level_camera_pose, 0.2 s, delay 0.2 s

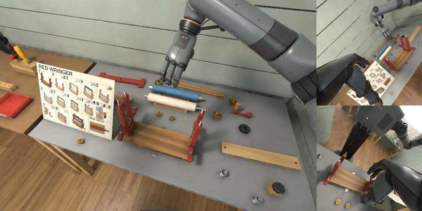R 70 335 415, -4 99 14, -51 10 -85, 65, tips 16 6 124, 27 87 125, 6 87 124, -16 88 121. L -350 161 243, 1 100 1, -57 2 -82, 96, tips 17 13 122, 29 -106 123, 6 -107 125, -18 -107 121. Base. Head 0 51. Camera 688, 0 77 64, 100 0 0
R517584354496599514449510415065t500500500i500500500m500500500r500500500 L413540311501600501443502418096t500500500i500500500m500500500r500500500 B500500500 E500500

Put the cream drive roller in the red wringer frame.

R517585355496599513449509414065 L413541313501600501443501418096 B598500499
